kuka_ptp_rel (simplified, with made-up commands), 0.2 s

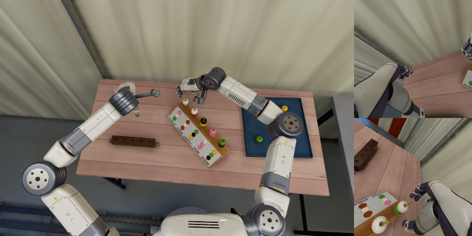R joints 87 40 -83 79 96 -58 -16, 656 -147 160, 1 1 -100, 61 79 1, 55, tips 14 12 124, 24 81 125, 6 82 125, -10 41 63, -22 39 58. L joints 110 31 -90 93 -106 82 -116, 615 92 306, 0 0 -100, -100 0 0, 96, tips 15 12 123, 21 -106 124, 4 -106 125, -13 -107 122, -28 -104 102. Torso joints 644. Base. Camera 128 25 1151, 40 -9 -91, -25 -97 -2

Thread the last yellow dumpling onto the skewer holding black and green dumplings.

R: PTP_REL {A1 1.01, A2 3.53, A3 -1.01, A4 -0.39, A5 -0.50, A6 0.31, A7 4.40}
R: GRIP(54.3)
R: SET_ring({ring_x 0.0, ring_y -1.0, ring_z 0.6})
L: PTP_REL {A1 0.03, A2 0.05, A3 0.01, A4 0.05, A5 0.02, A6 0.00, A7 0.00}
